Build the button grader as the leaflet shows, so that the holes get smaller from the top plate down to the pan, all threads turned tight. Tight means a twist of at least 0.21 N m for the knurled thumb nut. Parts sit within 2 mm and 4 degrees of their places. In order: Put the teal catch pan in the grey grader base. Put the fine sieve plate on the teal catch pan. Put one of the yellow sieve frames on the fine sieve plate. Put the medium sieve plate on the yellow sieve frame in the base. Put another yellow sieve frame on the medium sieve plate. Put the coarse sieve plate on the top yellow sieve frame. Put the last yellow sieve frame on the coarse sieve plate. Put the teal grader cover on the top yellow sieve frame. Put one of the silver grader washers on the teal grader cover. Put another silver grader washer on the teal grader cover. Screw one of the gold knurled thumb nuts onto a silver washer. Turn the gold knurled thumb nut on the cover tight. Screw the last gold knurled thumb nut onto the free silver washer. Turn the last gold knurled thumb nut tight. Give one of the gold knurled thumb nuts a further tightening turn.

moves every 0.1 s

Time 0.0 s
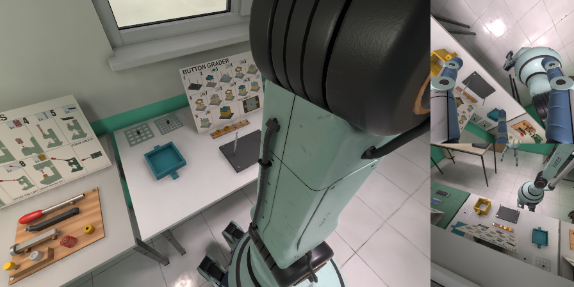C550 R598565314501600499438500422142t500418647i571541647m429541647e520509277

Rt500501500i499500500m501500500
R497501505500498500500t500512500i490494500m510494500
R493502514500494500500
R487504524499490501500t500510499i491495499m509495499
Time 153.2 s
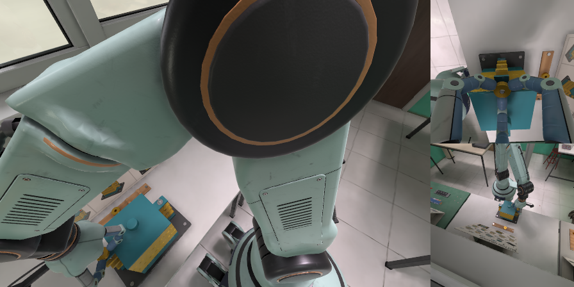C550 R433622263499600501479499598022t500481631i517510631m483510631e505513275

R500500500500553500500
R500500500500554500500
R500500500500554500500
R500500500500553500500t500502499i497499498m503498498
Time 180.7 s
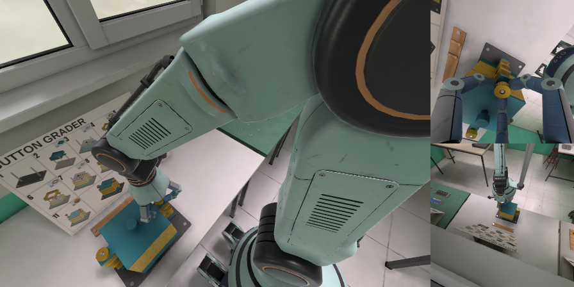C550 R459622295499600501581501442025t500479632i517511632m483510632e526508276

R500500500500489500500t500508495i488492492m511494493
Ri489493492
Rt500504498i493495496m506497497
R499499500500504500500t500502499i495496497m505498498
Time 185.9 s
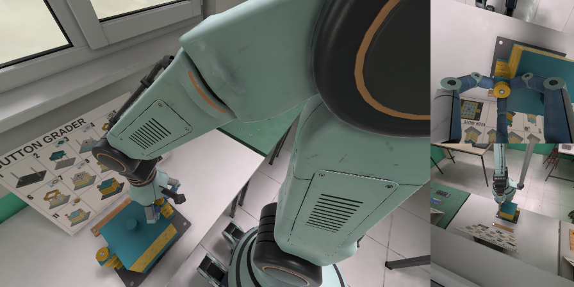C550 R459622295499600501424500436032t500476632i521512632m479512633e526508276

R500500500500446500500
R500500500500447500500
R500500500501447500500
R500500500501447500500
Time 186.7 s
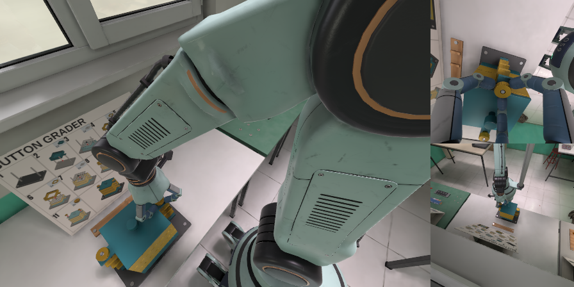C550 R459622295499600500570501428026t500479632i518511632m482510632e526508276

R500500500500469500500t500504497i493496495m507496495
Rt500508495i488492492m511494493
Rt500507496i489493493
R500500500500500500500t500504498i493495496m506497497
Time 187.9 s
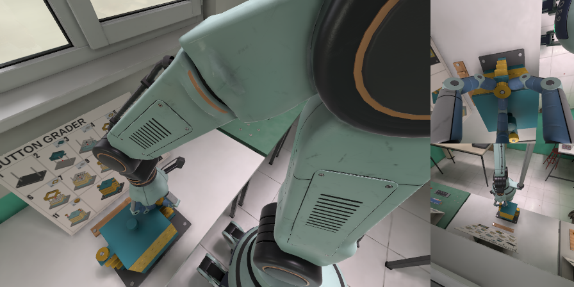C550 R459623295499600501509501400023t500480632i517509632m484510631e526508276

R500500500500554500500
R500500500500554500500
R500500500499554500500i494498497
R500500500499553500500
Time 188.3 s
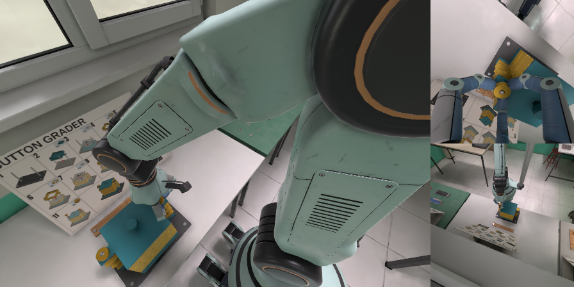C550 R459623295499600501433500426023t500480631i517509632m484510631e526508276

R500500500500553500500
R500500500500554500500
R500500500500553500500
R500500500500553500500
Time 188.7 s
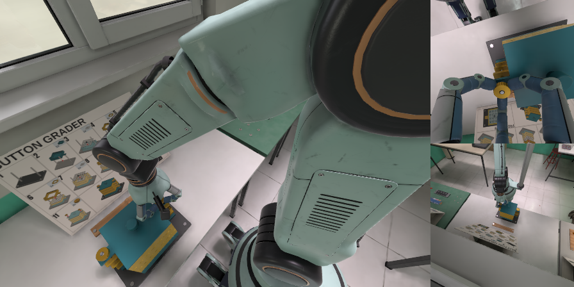C550 R459623295499600501400499497023t500480631i517509632m483510631e526508276

R500500500500554500500
R500500500499554500500
R500500500499554500500
R500500500500553500500
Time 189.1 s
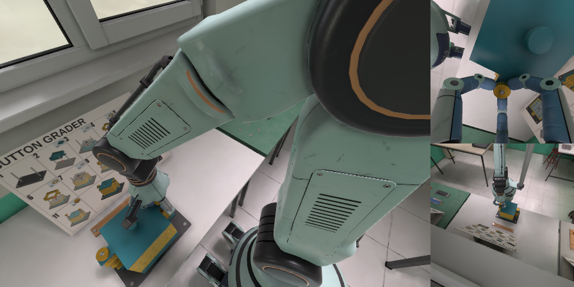C550 R459623295500600500430500572023t500480631i517509632m483510631e526508276

R500499500500553500500
R500499500500553500500
R500500500500553500500
R499500499500554500500
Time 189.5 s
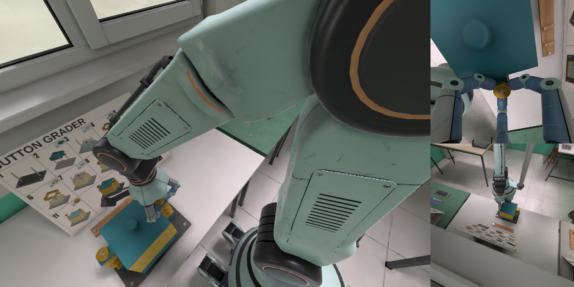C550 R459623295499600500505500600023t500480631i517509632m483510631e526508276

R499500499500553500500m504496498
R500500500500553500500
R500500500500554500500
R499500500500554500500t500502499i496498498m504497498
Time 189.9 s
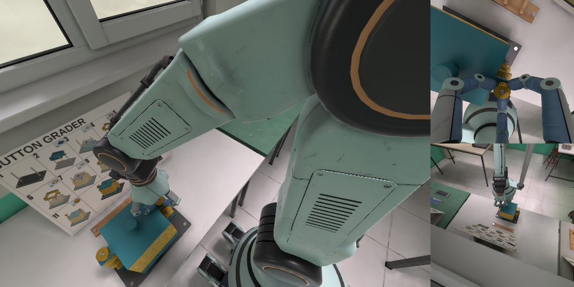C550 R459623295499600500576500565023t500480631i517510632m483509631e526508276

R499500500500553500500t500501499i499499499m501499499
R500500500500546500500t500499500i501500500m499501500
R500500500500508500500t500497500i503502500m497502500
R499500500501468500500t500497500
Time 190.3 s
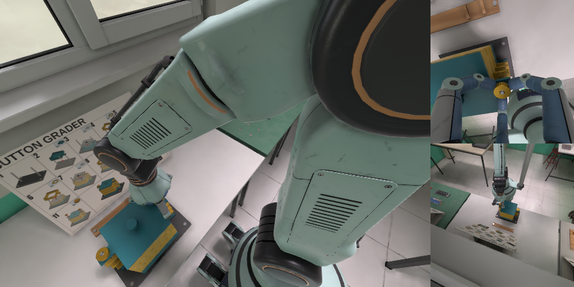C550 R459623295499600500598501518026t500479631i518510632m482511632e526508276

R499500500501450500500
R500500500500446500500
R501500500500446500500i501500500
R500500500500447500500t500499501
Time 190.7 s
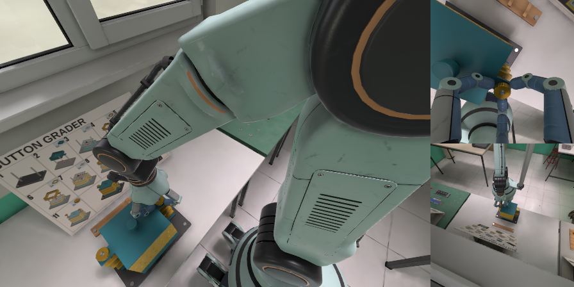C550 R459623295499600501556500583030t500477631i520512632m480512632e526508276

R500500500500447500500i501501501m499500501
R500500500500447500500t500499501
R500500500500447500500
R500500500500446500500i501500500
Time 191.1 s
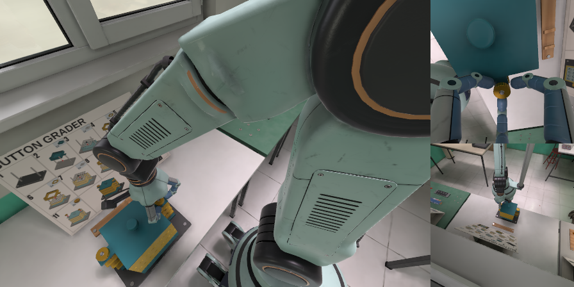C550 R459623295499600500478499598032t500476632i521512633m479512632e526508276

R500500500500446500500
R500500500501447500500
R500500500501447500500
R500500500500447500500
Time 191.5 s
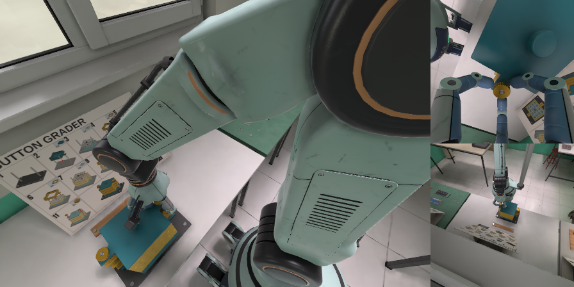C550 R459623295499600501414499550033t500476632i521512632m479512632e526508276

R500500500500447500500
R500500500500447500500
R500500500500446499500
R500500500500447499500
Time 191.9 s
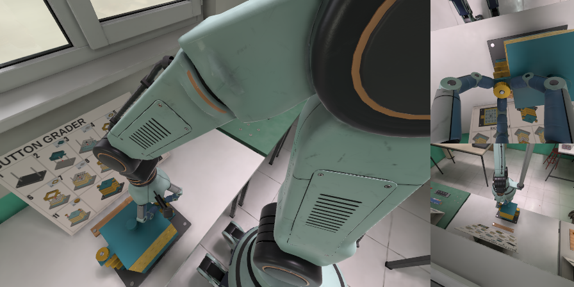C550 R459623295499600500404499471033t500476632i521512632m479512632e526508276

R500500500500447500500
R500500500500447500500
R500500500500447500500
R500500500500446500500
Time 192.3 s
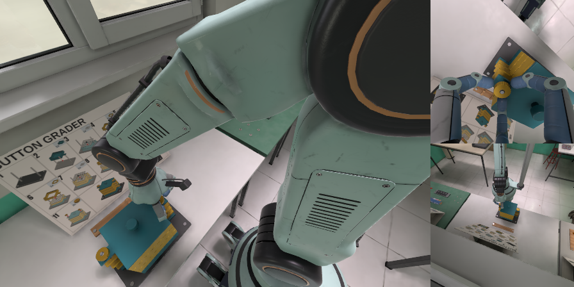C550 R459623295500600500455500411033t500476632i521512632m479512632e526508276

R500500500500446501500
R500500500500446501500
R500500500501447500500
R500500500501447500500t500505500i496498500m504498500
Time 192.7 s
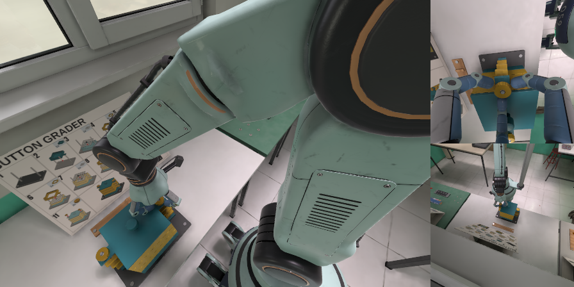C550 R459623295499600501535501406033t500476632i521512632m479512632e526508276

R500500500500447500500
R500500500500450500500t500501500i499500500m501500500
R500500500500469500500t500503498i495497497m506497497
R500500500500490500500t500507496i490493493m511494493
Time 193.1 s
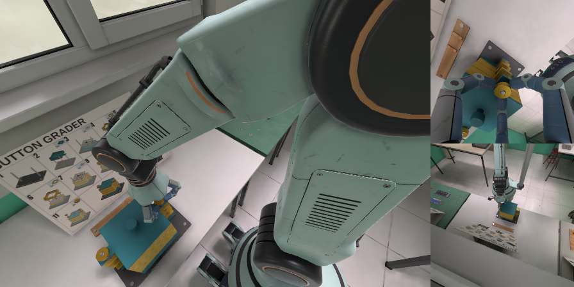C550 R459623295499600501586501449026t500479632i519511632m482510632e526508276

Rt500510494i486491490m514492490
Ri488493492m512493492
R500499500500504500500t500506497i490495494m509495494
R500499500500523500500t500504498i491496495m508495495
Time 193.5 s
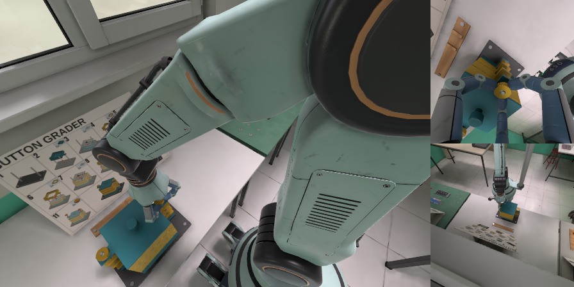C550 R459623295499600501586501448022t500482631i517510631m484509631e526508276

R500499500500543500500i492496496m507496496
R500499500500552500500t500503498i494497496m506497496
R500500500500553500500t500503498i494497497m505497497
R500500500500553500500t500502498i495498497m504498497
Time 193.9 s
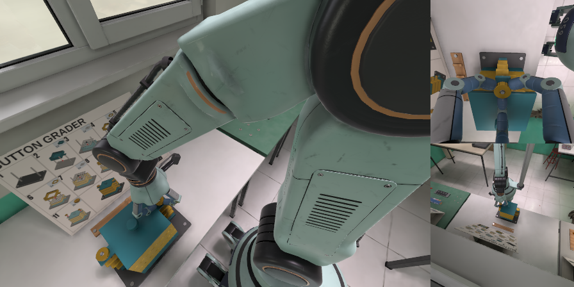C550 R459623295499600501529501404023t500481631i517510632m484509632e526508276

R500499500500553500500t500502499
R500500500500554500500
R500500500500553500500m505497497
R500499500499554500500t500504498
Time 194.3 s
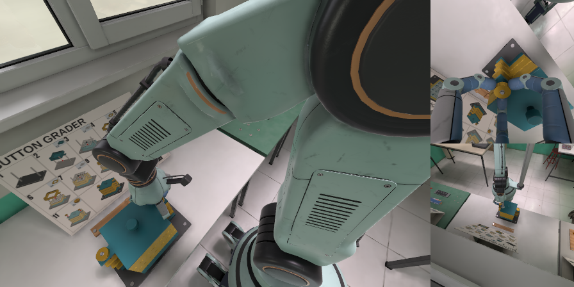C550 R459623295499600501450501413023t500480631i517510632m483509631e526508276

R500500500499554500500i494498497
R500500500500554500500
R500499500500553500500
R500500500500553500500
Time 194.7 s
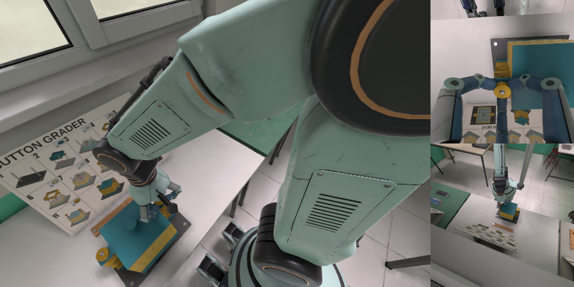C550 R459623295499600501403499477023t500480631i517510632m483509632e526508276

R499500500500553500500
R499500499500554500500
R500500500500554500500
R500499500500553500500
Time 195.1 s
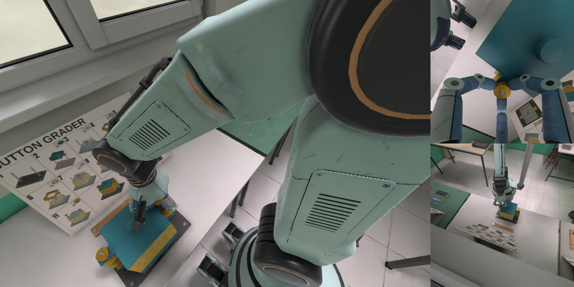C550 R459623295500600501417499556023t500480631i517510631m483509632e526508276

R499499500500553500500
R499500500500554500500
R500500500500553500500
R500500500500554501500
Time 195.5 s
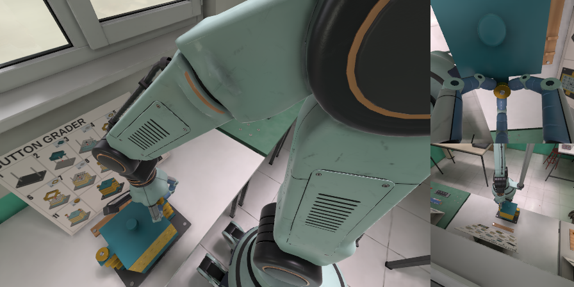C550 R459623295500600501484499599023t500480631i517510632m483509632e525508276

R499500500500553501500
R499499500500553500500t500503498i496497497
R499500500500553500500
R500500500500553500500
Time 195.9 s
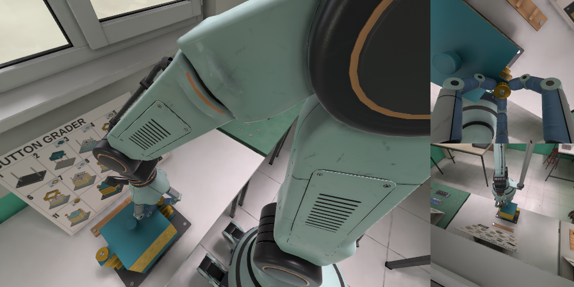C550 R459623295499600501561500579023t500481631i517510631m483509632e526508276

R500499500500553500500t500502499i497498498m504498498
R499500500500554500500t500501500i499499500m501499500
R499500500500546500500t500499500i500501500m499500500
R500500500500509500500t500497500i502502500m497501500
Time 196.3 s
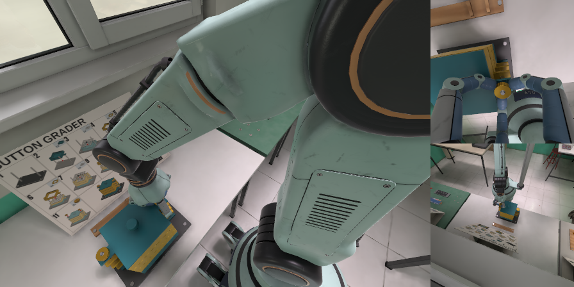C550 R459623295499600501599501514025t500480632i518510632m482510632e526508276

R500500500500468500500t500497500
R500500500500449500500
R500500500500446500500t500498500i501500500m499501500
R500500500500447500500i501500500
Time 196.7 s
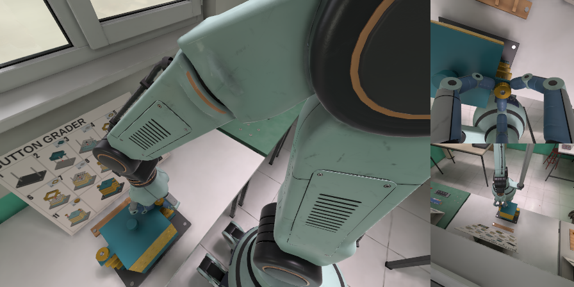C550 R459623295499600501572500569030t500477631i519512632m480511632e526508276

R500500500500446500500t500499501i501500501
R500500500500446500500t500499501i501500501
R500500500500447500500m499501501
R500500500500447500500
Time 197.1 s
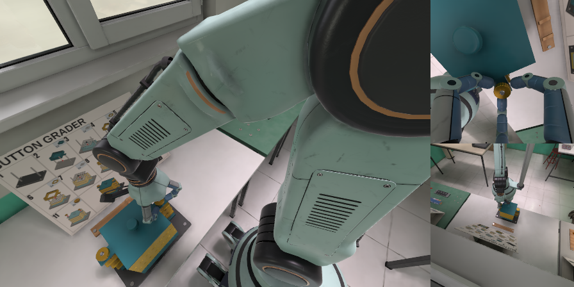C550 R459623295499600501498499600032t500476632i521512633m479512632e526508276

R500500500500446500500
R500500500500447500500
R500500500500447500500
R500500500500446500500
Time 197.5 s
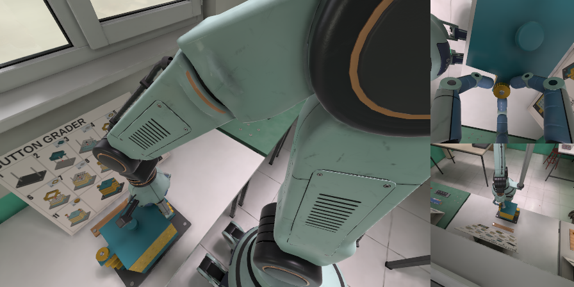C550 R459623295499600500425499567032t500476632i521512633m479512633e526508276

R500500500501447500500
R500500500501447500500
R500500500500447500500
R500500500500447500500
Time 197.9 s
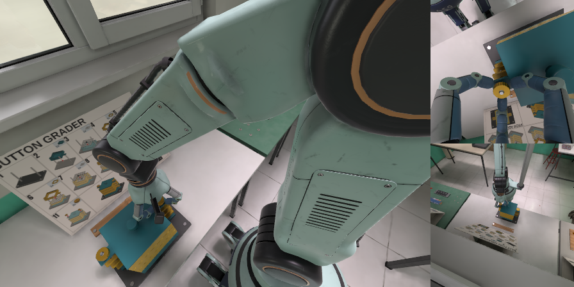C550 R459623295499600501400499491032t500476632i521512633m479512633e526508276

R500500500500447500500
R500500500500446500500
R500500500500446500500
R500500500501447500500
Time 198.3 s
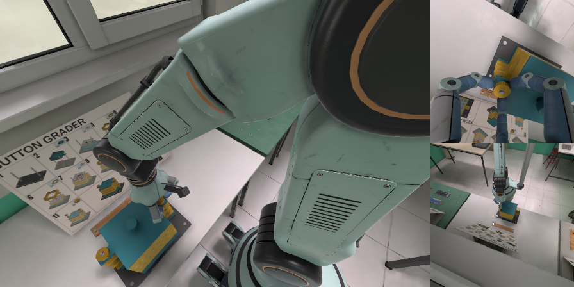C550 R459623295499600500439500421032t500476632i521512633m479512633e526508276

R500500500501447500500
R500500500500447500500
R500500500500447500500
R500500500500446500500
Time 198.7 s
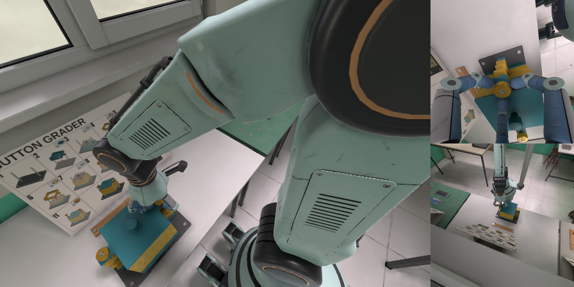C550 R459623295499600500516501401032t500476632i521512633m479512633e526508276

R500500500500447500500t500505500i496498500m504498500
R500500500501446500500t500505498i493496496m507496496
R500500500501450500500t500504500i497498500m504498500
R500500500500469500500t500504498i493496496m506496496
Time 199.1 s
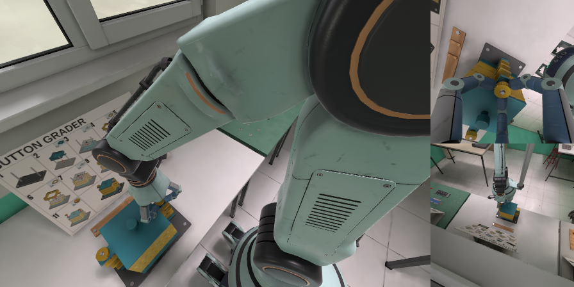C550 R459623295499600501581501442024t500480632i518511632m483510631e526508276

R500500501500489500500t500507496i488492492m511494493
Ri489492492m510495493
Rt500503498i494495495m506497496
R499499500500504500500t500504497i493494494m508497495
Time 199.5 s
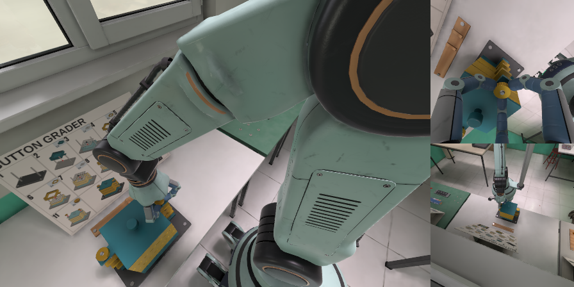C550 R459623295499600501587501450022t500481631i516510632m483509631e526508276

R499499500500523500500t500509495i487491490m514493491
R500500500500543500500t500513492i482488485m518490486
R500500500500553500500t500514490i479488482m519488483
R500499501499554500500t500515489i478488481m520488483
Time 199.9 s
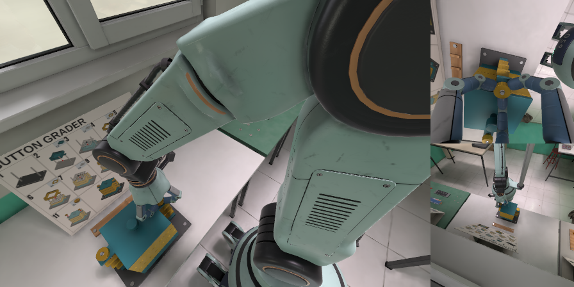C550 R459623295499600501548501412021t500481631i517509631m485509630e526508276

R500499501499554500500t500515490i478488482m519488484
R500499500500554500500
R500499500500553500500
R500499500500553500500
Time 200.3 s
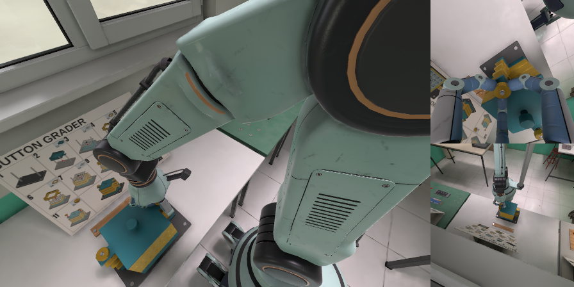C550 R459623295499600501468500405020t500482630i516509631m485509630e525508276

R500499500500554500500
R500499500500554500500
R500499500500553500500
R500499500500554500500
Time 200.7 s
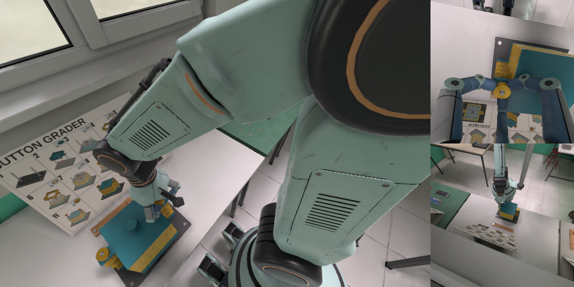C550 R459623295500600501409500458020t500482630i516509631m485509630e525508276

R500499500500554500500
R500499500500554500500
R500499499500553501500
R500499499500554501500
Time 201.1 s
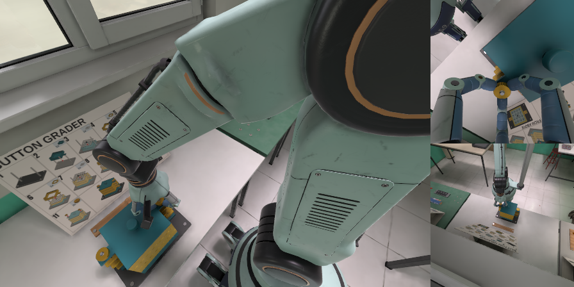C550 R459623295499600501408499538020t500482630i516509631m484509630e526508276

R499499500499554500500
R499499500499553500500i480488483
R499499500500554500500
R499499500501554500500
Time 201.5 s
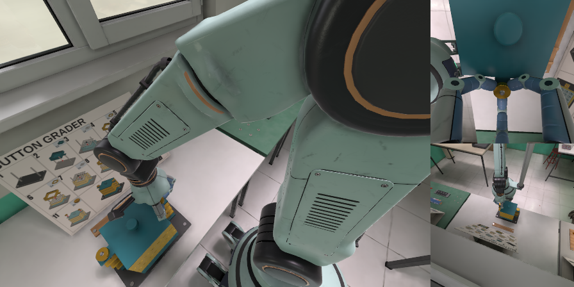C550 R459624295499600500466500594020t500481631i516509631m484509630e525509276

R499499499501553500500
R499499499500553500500
R499499500500554500500
R499499500500553500500
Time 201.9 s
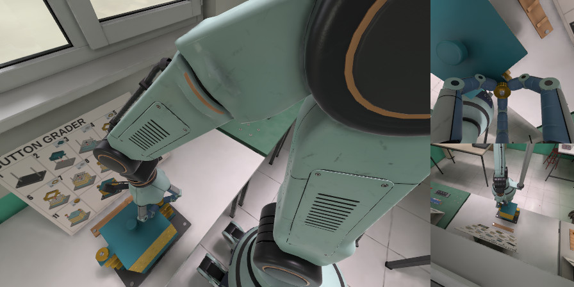C550 R459624295500600501546500589020t500482630i516508631m485509630e525509276

R499499500500546500500
R499499500500539500500
R499498500500536500500t500514490i478491483m518487485
R499498500501534500500
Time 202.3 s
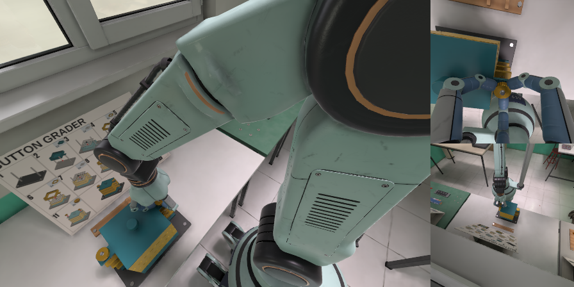C550 R459623295499600500589500545020t500482630i517507631m486511630e525508276

R499499501501535500500
R499499501500533500500m516485485
R499499501500521500500
R499499501500507500500
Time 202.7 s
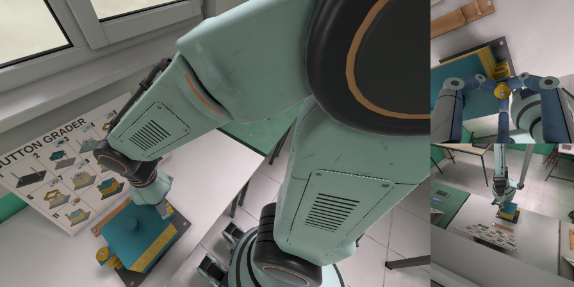C550 R459624295499600501600501503021t500482630i518507631m486512630e525508276

Rt500514491i476493483m515484485
hold
R500498501500498500500t500511493i481495487m512487489
R500498501500488500500t500504498i493498497m505495497
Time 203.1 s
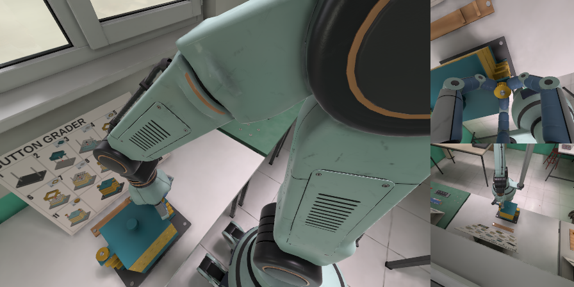C550 R459623295499600501600501504021t500482631i518507631m486511630e526508276

R499499501500476500500t500499500i501500500m500501500
R499499501500471500500t500497500i502500500m498502500
R500499500500470500500t500496499i503500499m498502499
R500500500500469500500
